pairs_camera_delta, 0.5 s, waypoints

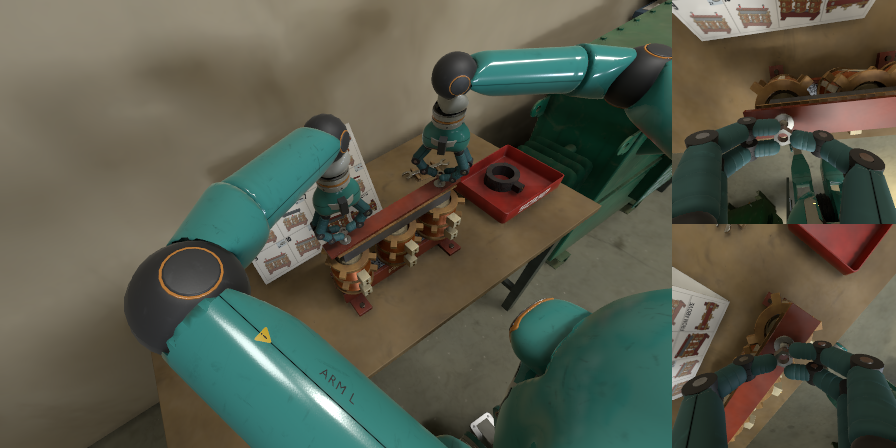R 238 -108 695, 17 60 78, 91 21 -36, 9, tips 0 -16 129, 12 13 131, -12 7 130. L 17 19 639, 14 63 76, 92 -37 13, 9, tips 0 14 129, 12 -12 130, -12 -11 130. Base. Camera 755, -16 -62 -77

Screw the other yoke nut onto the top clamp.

R: position x=+3 y=+10 z=+13 rotation rx=+0.0 ry=-0.3 rz=-0.3 grip=-9 thumb thumb_x=+0 thumb_y=+3 thumb_z=-1 index index_x=+0 index_y=-3 index_z=-1 middle middle_x=+0 middle_y=-2 middle_z=-1 | L: position x=+3 y=+9 z=+14 rotation rx=+0.1 ry=+0.0 rz=+0.0 grip=-9 thumb thumb_x=+0 thumb_y=-2 thumb_z=-1 index index_x=+0 index_y=+3 index_z=-1 middle middle_x=+0 middle_y=+4 middle_z=-2 | base forward=+0 left=+0 turn_left=+0.0
